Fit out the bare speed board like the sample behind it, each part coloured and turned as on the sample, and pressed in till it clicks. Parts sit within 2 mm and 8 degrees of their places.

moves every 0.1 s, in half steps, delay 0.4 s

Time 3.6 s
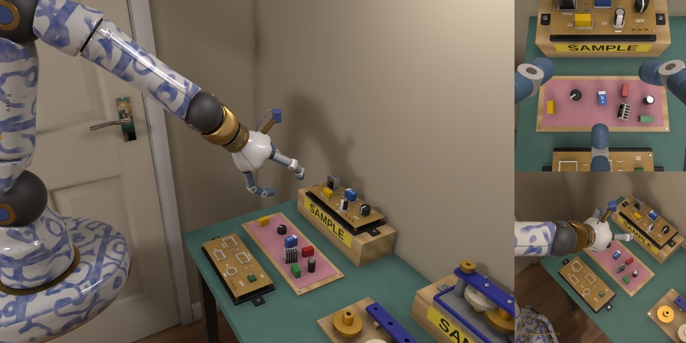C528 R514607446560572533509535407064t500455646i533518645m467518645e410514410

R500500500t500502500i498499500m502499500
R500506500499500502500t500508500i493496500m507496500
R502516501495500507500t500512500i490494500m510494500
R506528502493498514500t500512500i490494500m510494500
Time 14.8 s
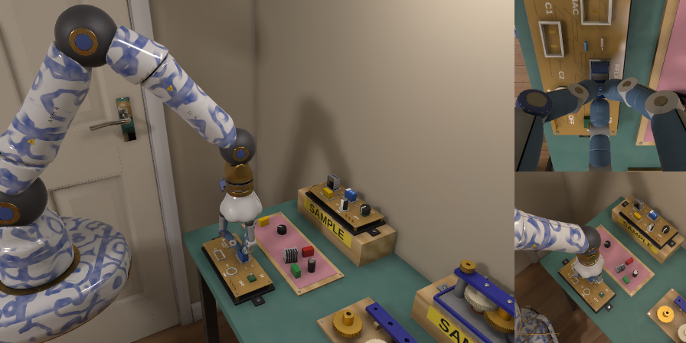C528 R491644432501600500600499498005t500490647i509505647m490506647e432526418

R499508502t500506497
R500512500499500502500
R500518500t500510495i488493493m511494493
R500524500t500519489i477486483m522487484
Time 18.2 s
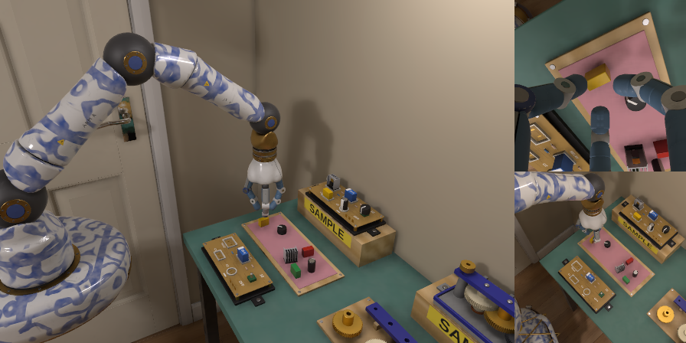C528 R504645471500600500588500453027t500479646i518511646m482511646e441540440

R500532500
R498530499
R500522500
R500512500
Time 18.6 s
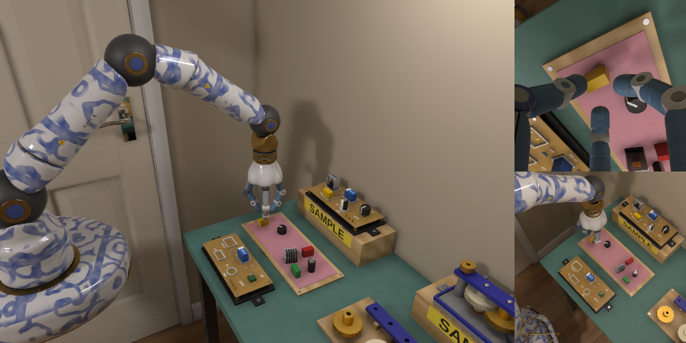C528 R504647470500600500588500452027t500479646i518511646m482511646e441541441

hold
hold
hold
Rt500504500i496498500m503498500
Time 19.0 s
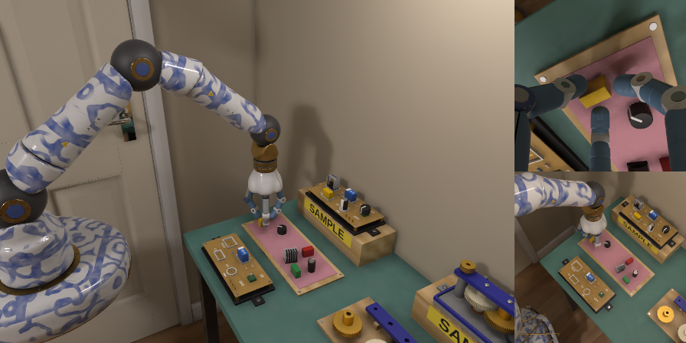C528 R504653470500600500588500452027t500479646i518511646m482511646e443543442

hold
Rt500504500i496497500m503498500
Rt500504500i496497500m504498500
Rt500504500i496497500
Rt500504500i496498500m504498500
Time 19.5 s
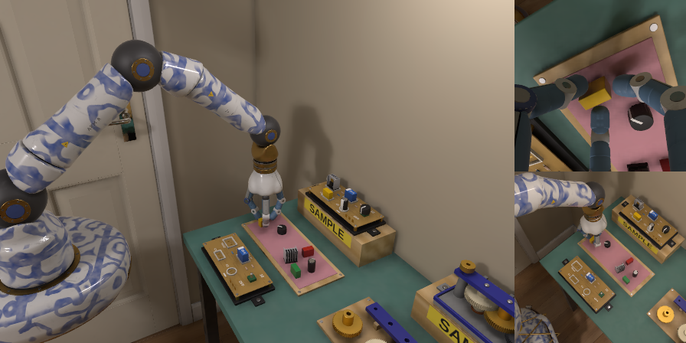C528 R504653470500600500588500452023t500480646i517510646m483510646e443544442

Rt500499500i500500499m502499500
Rt500508496i488493493m511494494
Rt500518490i477487484m522487485
Rt500521488i475485482m524486482
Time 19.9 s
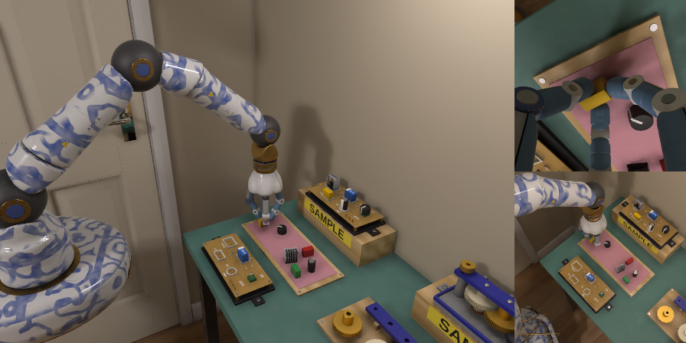C528 R504653470500600500588500452015t500485647i513507647m486508646e443544442

R497496497500504500500t500517491i481489488m519488487
R493490489500512500500t500516491i482489488
R483480477500530500500
R473468463500548500500
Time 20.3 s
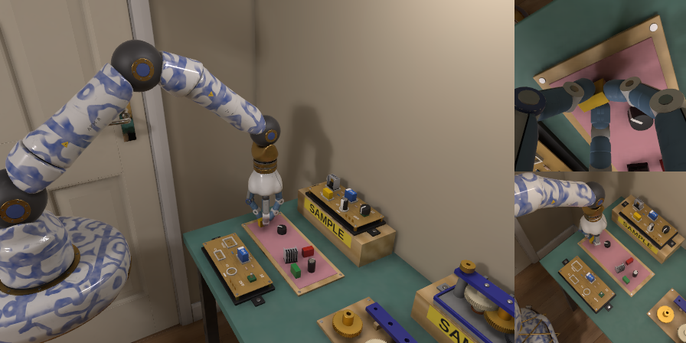C528 R504653470500600500588500452009t500486646i510506645m489507645e443544442

R464460447500566500500
R454462437500580500500t500517490i481488487m520487486
R450472431500588500500t500520488i478487484m522485483
R451486430499590502500t500522486i476485481m525484480
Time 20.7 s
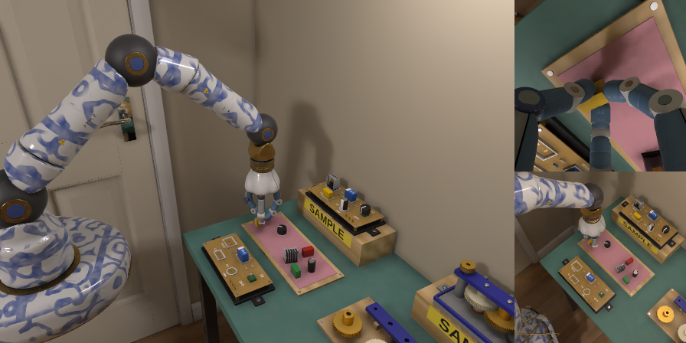C528 R501650467500600500579500439009t500486646i509506645m489507645e441541441

R451500430499590502500t500523486i475485480m526483479
R451508430499590502500
R454514433499586502500
R459516443497574501500
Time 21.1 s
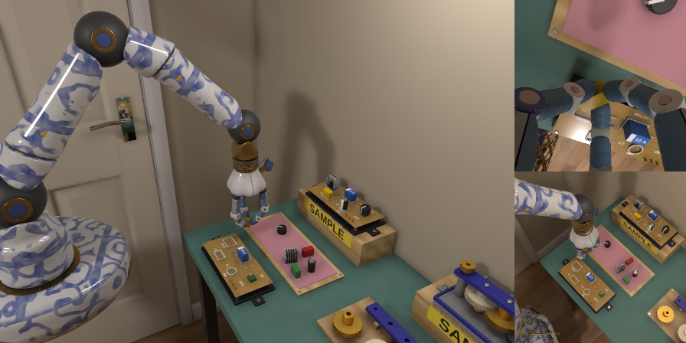C528 R492643454501600501532500405009t500487645i509506645m489507645e431530437

R467516456497558501500
R478512471498538499500
R489506483500520500500
Rt500517490i482488487m520485485
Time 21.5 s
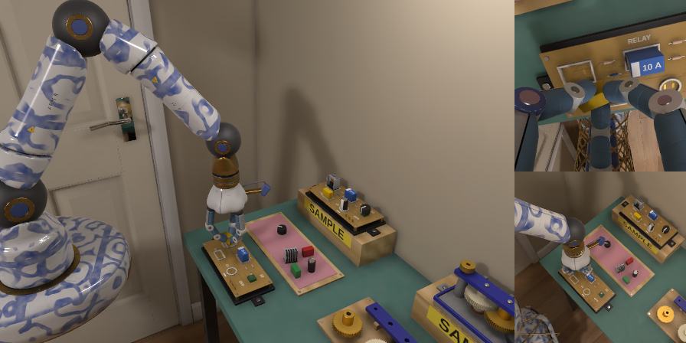C528 R481645439500600501468501405008t500487645i509506645m489507645e424525434

Rt500516491i484489489m517486487
R500500500497500501500
hold
hold
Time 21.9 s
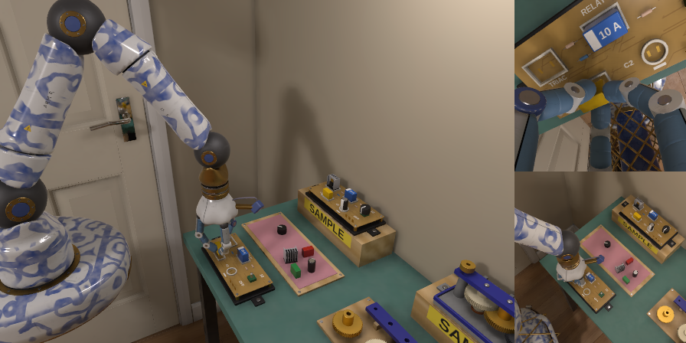C528 R477647434501600500446501416008t500487645i509506645m489507645e423524433

hold
R503502499502494501500
R503506499503488503500
R501508498
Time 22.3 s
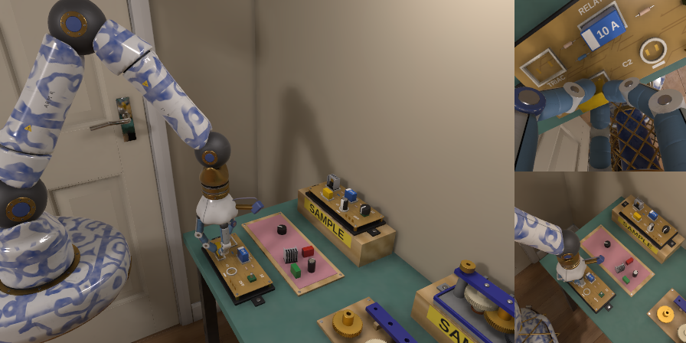C528 R477647433500600499445499416009t500487645i509505645m489507645e423524434

R501508498
R500506500
hold
hold
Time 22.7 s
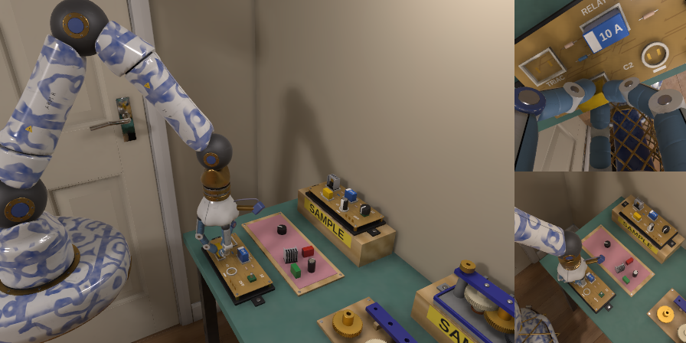C528 R478648433498600501450500413009t500487645i509505645m489507645e424524433

hold
Rt500509496i492494495m509492494
R500500500t500501500i499500500m501500500
Rt500499500i501500500m499500500
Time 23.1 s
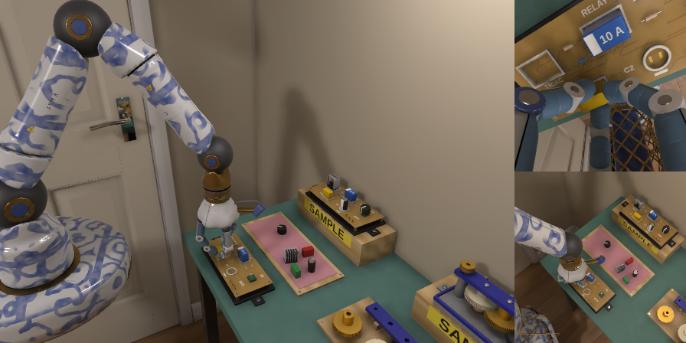C528 R478649433498600501450500413009t500487645i509505645m489506645e425525433

Rt500499500i501501500m499501500
Rt500498499i502501499m499500499
Rt500498499m498501499
Rt500497500i503501500m497501500
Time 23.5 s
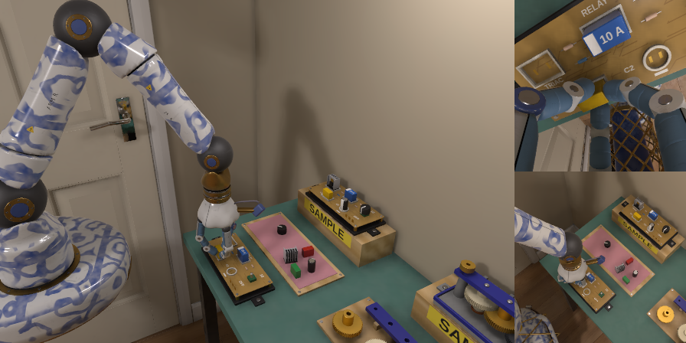C528 R478649433499600501450500413012t500485646i510506646m488507646e425525433

Rt500498500
Ri504502501m498501501
Rt500498501i504502501m498501501
Ri504502501m498501501
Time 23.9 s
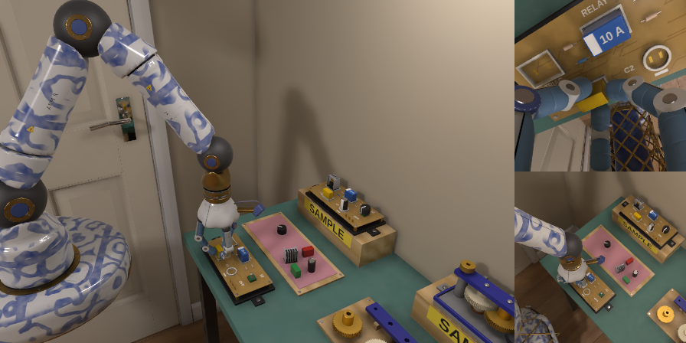C528 R478649433498600501450500413016t500483645i512507645m486508645e425525433

hold
Rt500499500
hold
R500494500
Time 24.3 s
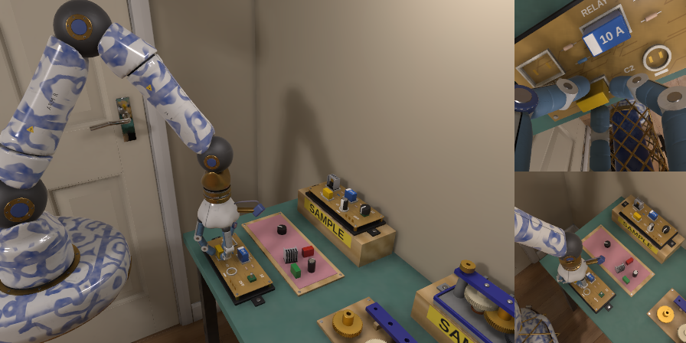C528 R478649433498600501450500413022t500480646i516509646m483509646e425525433

R500488500
R500482500
R500480500
R501482498
hold
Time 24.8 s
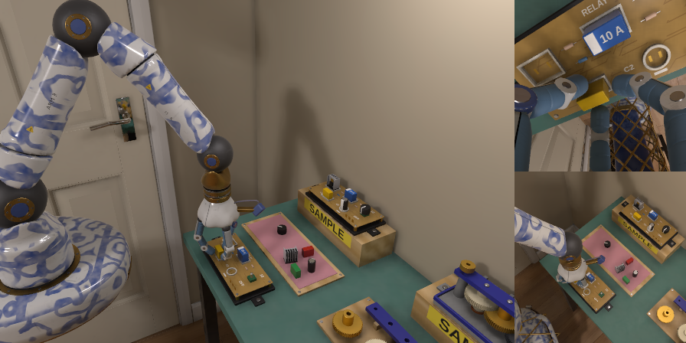C528 R478649433498600501450500413025t500479646i518510646m482510646e425525433

R500498500
hold
hold
R499500502t500505500i496498500m504498500
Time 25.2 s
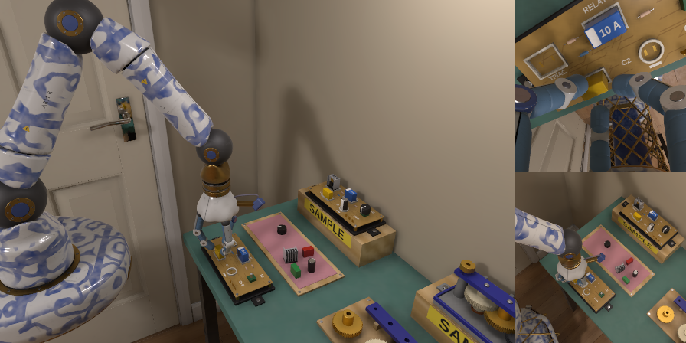C528 R478645433499600501450500413025t500479646i518510646m482510646e422523432

R497500503
R497500503t500505500m504498500
R497500501501500498500t500505500i496498500m504498500
R499500502t500505500i496498500m504498500
R499500504t500505500m504497500
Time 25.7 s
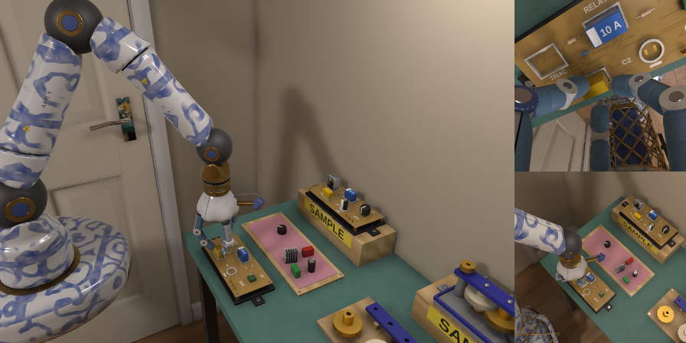C528 R477645433498600501450500413021t500482646i516509646m484509647e422523432

R497500503498500499500t500505500i496498500m505497500
R497500503t500505500i496498500m505497500
R497500503t500505500i496498500m505497500
Rt500504500i496498500m505497500
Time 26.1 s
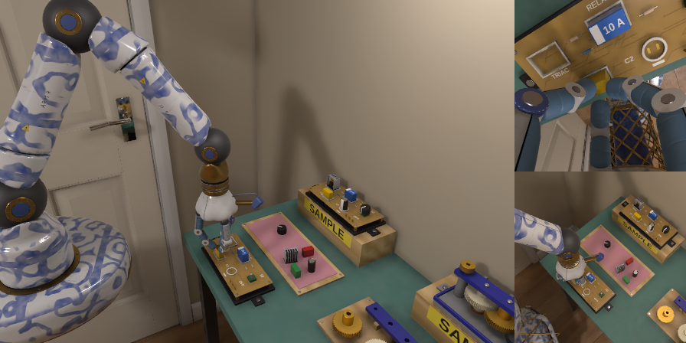C528 R477645434499600501450500413010t500488646i512507646m488507647e422523432

R499504502i496497500
R500508500i498499499m504498498
R500512500t500506497i494497497m507496496
R500518500t500510495i489494494m512493493
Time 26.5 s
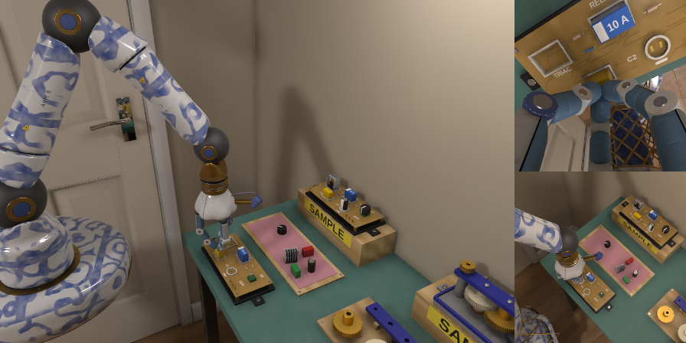C528 R476645435500600500450500413001t500493647i508505647m493504648e421523433

R500524500t500519489i479487484m523486483
R500528500t500526482i470482473m531481472
R500530500m531481472
R501532498
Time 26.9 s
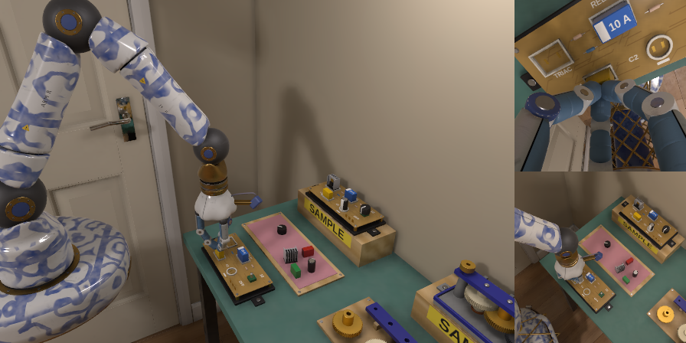C528 R476646435500600500450500413000t500494647i507504647m494504647e421523433

Rm530481473
R501530498
R501522498
R501512498
R501502498
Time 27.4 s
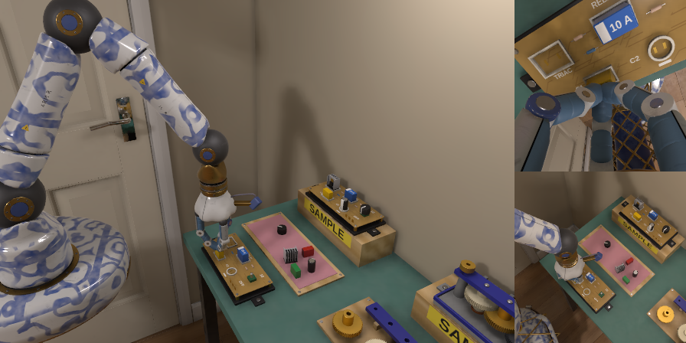C528 R476646435500600501450501413000t500496646i506504646m496504646e422523433

R499494497
hold
R500496500
hold
R500498500
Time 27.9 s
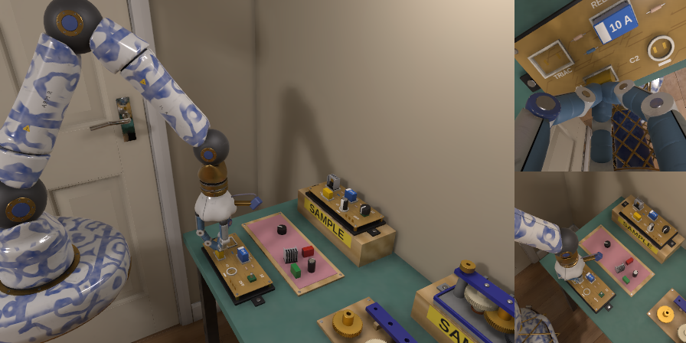C528 R476646435500600500450500413000t500495646i506504646m496504646e421523433

R500498500i471483475m530481473
R504496499501498498500t500515490i480488484m520487483
R515494501t500495498i500500496m500499496
R544490501500494500500t500481500i514508500m484508500
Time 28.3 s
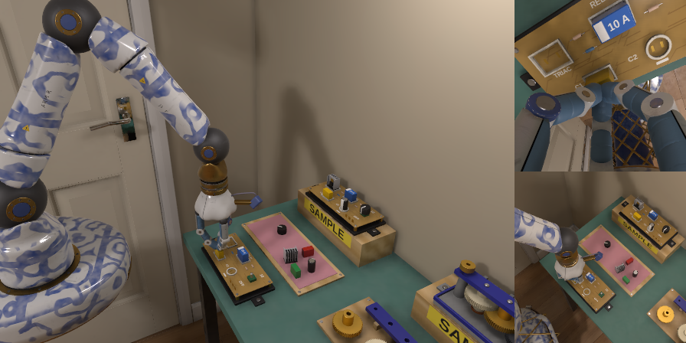C528 R476645435500600500450500413000t500495646i506504646m496504646e421523433

R578490500500488500500t500480500i516510501m483510501
R604492499500484500500t500485501
R617496499500484500500m493504501
R621498500500482500500t500499501i502501501
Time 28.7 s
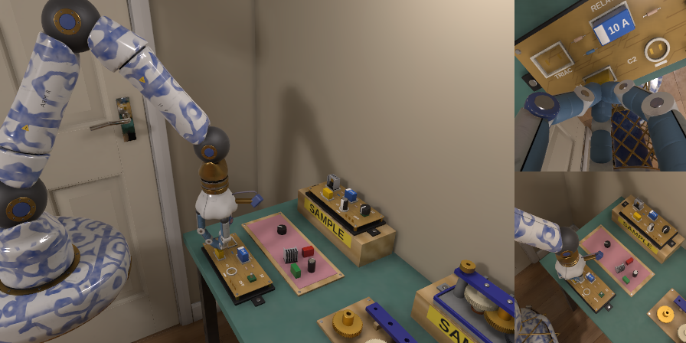C528 R478644435500600500451501413000t500494646i506504645m495504646e421523433

R616500501501482498500
R589502500501488498500t500501500m500499500
R559502500501492498500t500501500
R530500500
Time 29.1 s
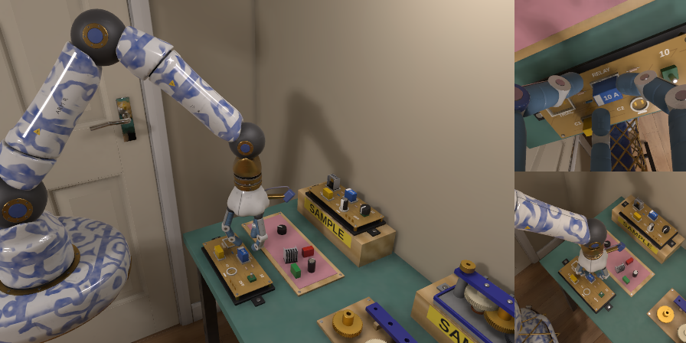C528 R498643435499600500460500408034t500474646i521513646m479513647e433531435

hold
hold
hold
R498506499
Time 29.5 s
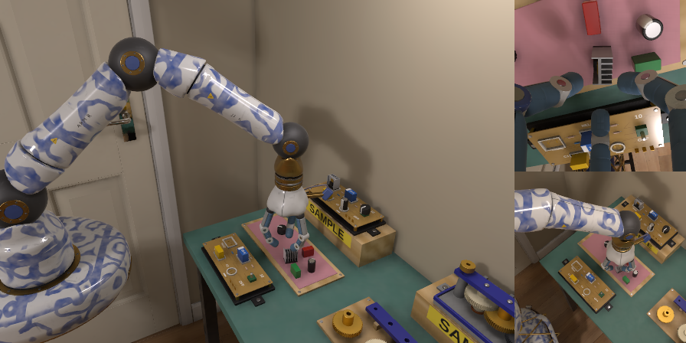C528 R517643435499600500469499405034t500475647i522513647m478513647e446542434

R498512499
R498524499
R498532499
R500532500
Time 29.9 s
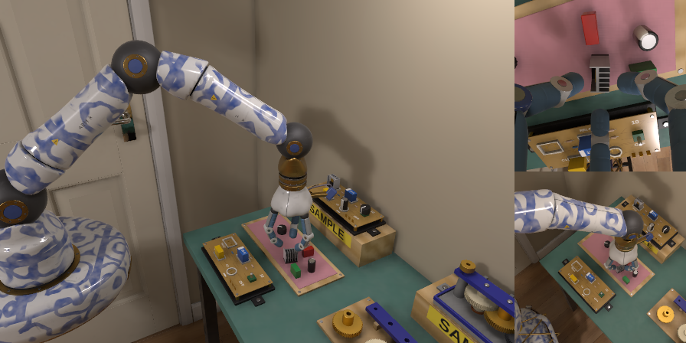C528 R518643434500600500470500405034t500475647i522513647m478512647e446542434

R500522500
R500512500
hold
hold
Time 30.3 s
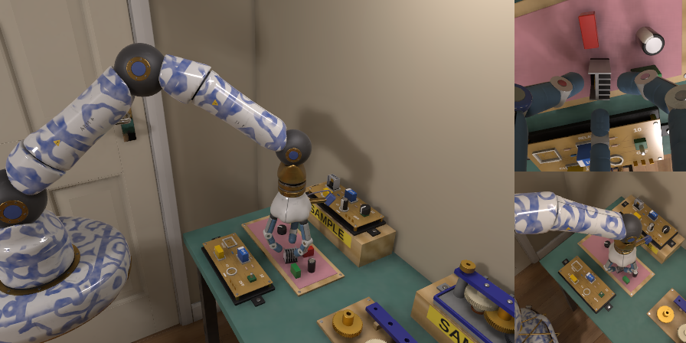C528 R518648434500600500469500405034t500475647i522513647m478512647e447544435

hold
Rt500505500i495497500m504498500
hold
Rt500505500i495497500m504498500
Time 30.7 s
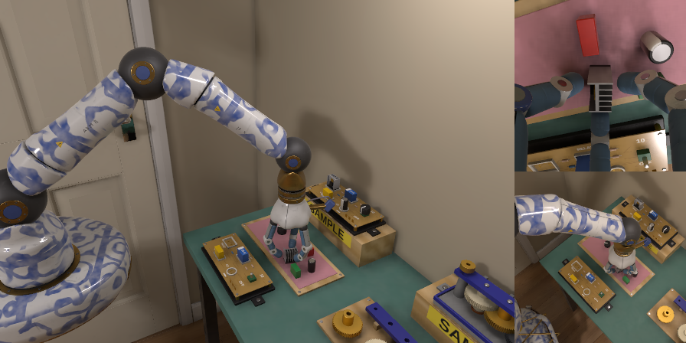C528 R518651434500600500470500405034t500475647i522513647m478512647e448546435

Rt500505500i496497500m504497500
Rt500503499i495497498m504498499
Rt500508496i489493494m510494495
Rt500512494i483490490m515491491
Rt500513493i483489489m516491490
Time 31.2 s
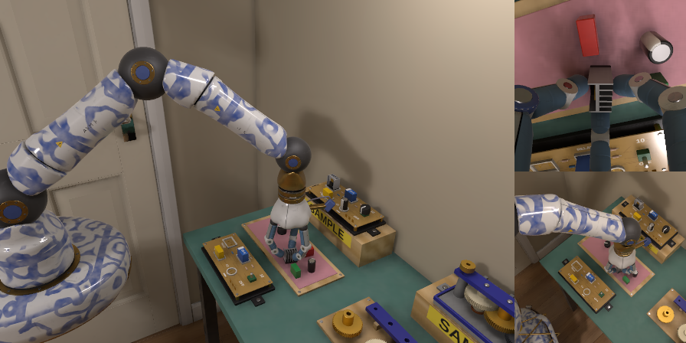C528 R518651434500600500470500405024t500480647i517510647m482510647e448546435

R496496501501494498500m515492492
R489490502501484498500i484490491
R476478507500468500500
R464466513499448502500
R450462516499426502500
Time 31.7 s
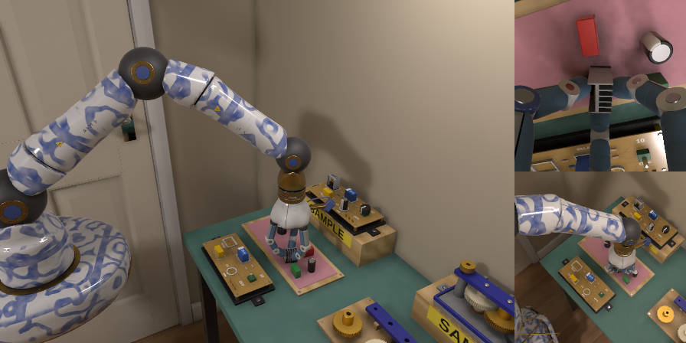C528 R518651434500600500469500405019t500482646i515509646m485508645e448546435

R438464519500410500500
R432474518500402500500i485488491
R429486520499398502500
R431498520499398502500
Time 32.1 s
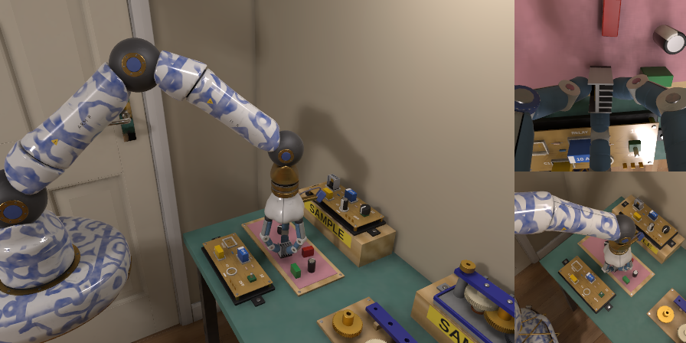C528 R513647436500600500493500400019t500482646i514510646m485508645e444540434

R433508521499398502500
R438514520499406502500
R443516516499416502500
R457514513501434503500
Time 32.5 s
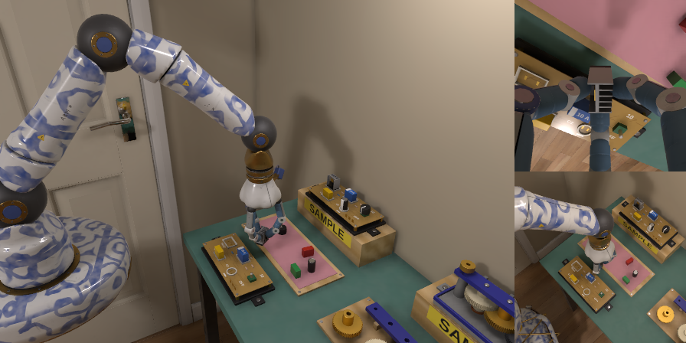C528 R500641440501600500559499419019t500482646i515509646m485508645e434530429

R471510509501458503500
R485506505499478502500
hold
hold
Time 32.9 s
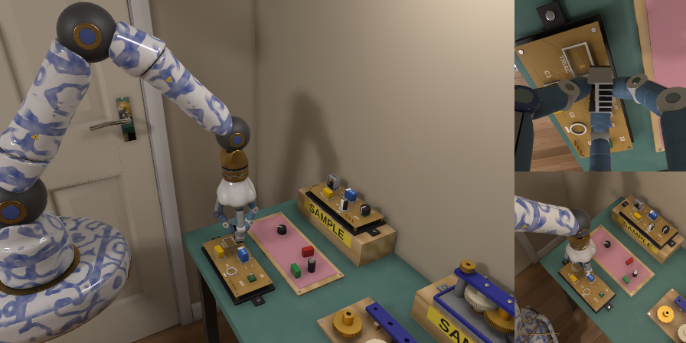C528 R486644444501600500597499476019t500482646i515509646m485508645e429525425

R500500500
hold
R500502500502500501500
R500504500506498502500
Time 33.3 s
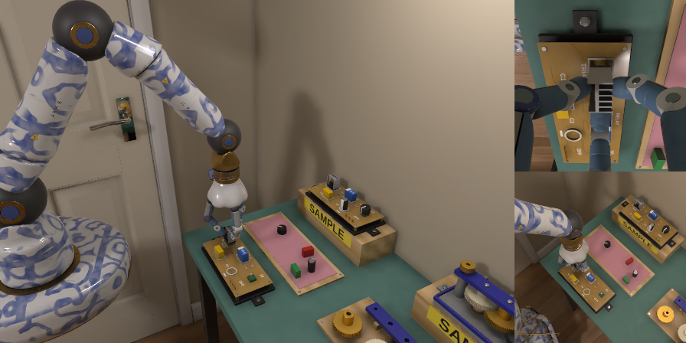C528 R482645446500600499600500497019t500482646i515509646m485508645e429525425

R502508501506498502500t500513494i485488490m513493493
R500510500
R499508502
hold
hold
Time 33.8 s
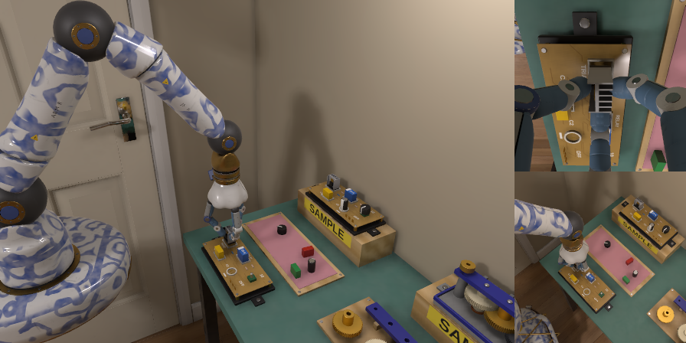C528 R482646446499600501600501497019t500482646i515509646m485508645e429525424

hold
R500504500t500519490i478483484m520488487
R500510500t500521488i476482481m523487484
R500514500t500522488i475482481m523487485
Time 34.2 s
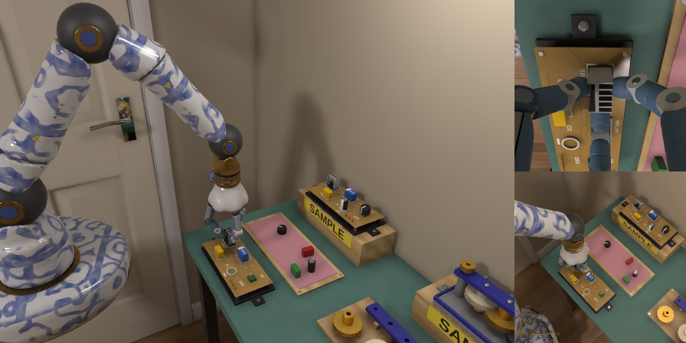C528 R482647446499600502600501498019t500482646i515509646m485508645e431525424

R500516500
R500520500
R500522500t500521489i474485482m524487484
R499522502
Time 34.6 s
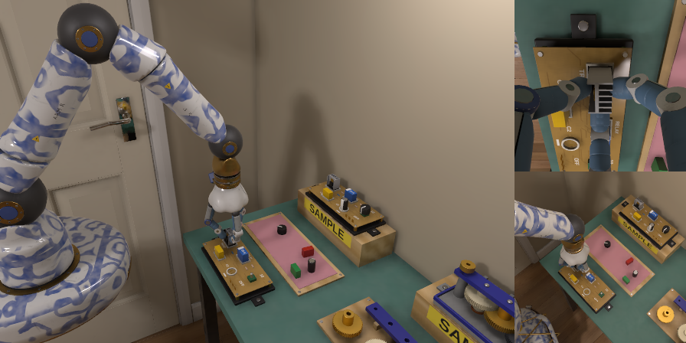C528 R482648446499600503600501498017t500483645i514509645m486508644e431526424

R499518504
R498510506m520488488
R498504506
R499502504
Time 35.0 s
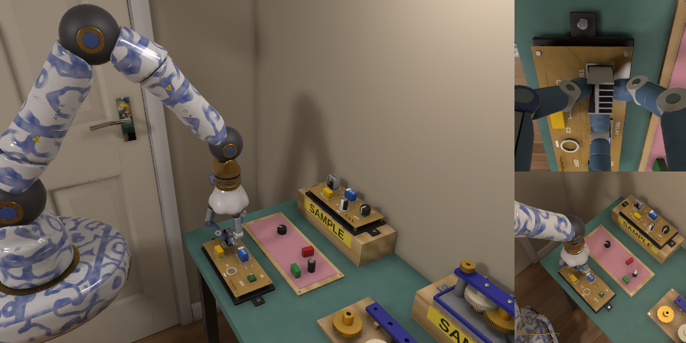C528 R483649446499600503600501498015t500483645i513510645m489506642e432526424

hold
hold
Rt500511495i487491492m511494494
R498502506t500500499i499500500m501500500
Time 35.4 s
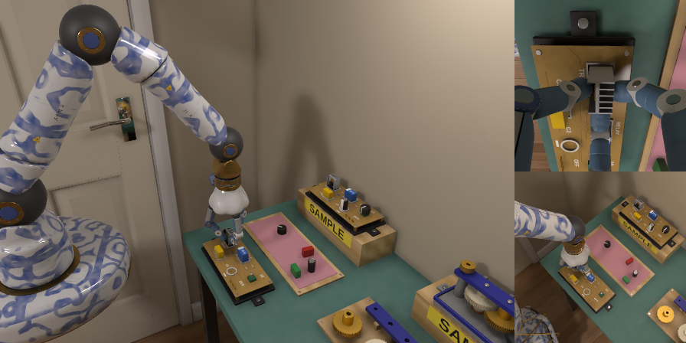C528 R483649445499600502600501498014t500483645i512511645m489506642e432526424

Rt500499500i501500500m499500500
Rt500499500i501500500m499500500
R499500504t500498500i502500500m499500500
R499498502t500498500i503501500m499501500
R499492502t500497500i504501500m499501500
R500484500i502501500m499501499
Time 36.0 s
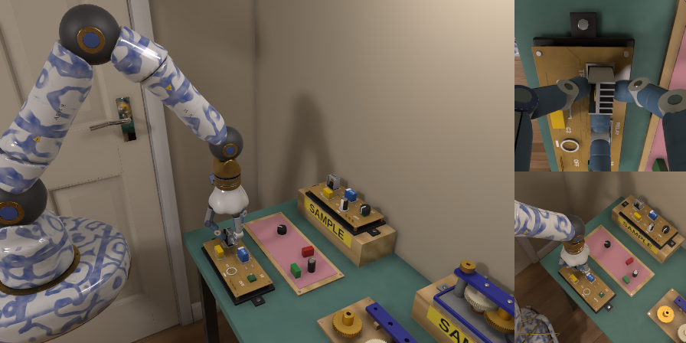C528 R482649446499600502600501498018t500481645i513512645m487507643e431526424

R500478500
R498476499
R500476500
R500480500t500499500i502500500m499501501
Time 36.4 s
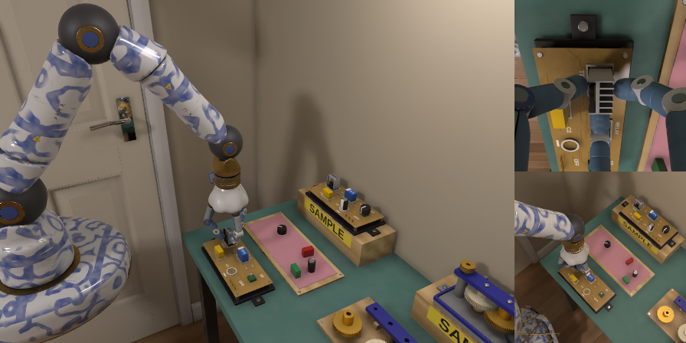C528 R482648446499600502600501498024t500479646i516513645m485509643e431526424

R500488500t500498501i504500501m496502503
R500496500t500497501i504500501m495503504
Ri504500501
Rm497502501
